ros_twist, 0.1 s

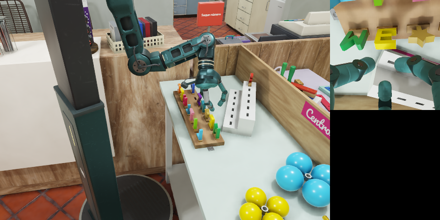R 331 -259 133, 20 -23 -95, 88 48 7, 30, tips 0 -23 153, 20 11 152, -20 12 152. Base. Camera -312 -825 677, 48 67 -56, 81 -58 -1

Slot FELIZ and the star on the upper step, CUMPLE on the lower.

twist: {linear: {x: -0.025, y: -0.002, z: -0.153}, angular: {x: 0.25, y: 0.50, z: 0.27}}
gripper: {position: 0.030}
thumb: {thumb_x: 0.000, thumb_y: 0.000, thumb_z: 0.000}
index: {index_x: 0.000, index_y: 0.000, index_z: 0.000}
middle: {middle_x: 0.000, middle_y: 0.000, middle_z: 0.000}
cmd_vel: {linear: {x: 0.000, y: 0.000}, angular: {z: 0.00}}
